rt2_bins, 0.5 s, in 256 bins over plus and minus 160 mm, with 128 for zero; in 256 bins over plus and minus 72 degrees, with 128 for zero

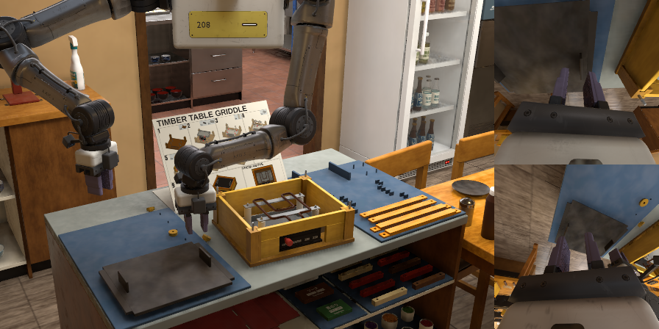R 400 -306 250, 0 0 -100, -90 44 0, 28. L 370 -81 125, 0 0 -100, -28 96 0, 28. Base. Camera 1704 32 846, -92 1 -38, 1 100 0

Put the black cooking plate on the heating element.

0 171 152 66 128 128 95 180 140 142 109 128 129 149 180 128 128 128
